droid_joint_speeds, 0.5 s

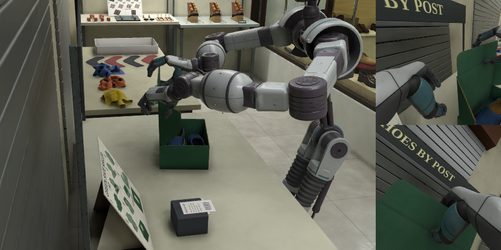R joints 82 40 -85 125 -10 -86 87, 709 -40 360, 72 -1 -70, 70 -2 72, 56, tips 22 20 153, 30 96 154, 6 97 154. L joints 88 66 -84 108 85 -30 28, 705 212 298, 5 -47 -88, -93 31 -21, 52, tips 22 -22 153, 30 -94 155, 6 -94 154. Torso joints 544. Base. Camera 693 1938 945, -6 -92 -38, -100 5 3

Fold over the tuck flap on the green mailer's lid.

[-0.16, -0.02, -0.23, -0.13, -1.02, -0.04, 0.30, 0.53, 0.000, 0.000, 0.000, 0.000, 0.000, 0.000, 0.000, 0.000, 0.000, 0.00, 0.00, 0.00, 0.00, 0.00, 0.00, 0.00, 0.56, 0.000, 0.000, 0.000, 0.000, 0.000, 0.000, 0.000, 0.000, 0.000, -0.001, 0.000, 0.000, 0.000]
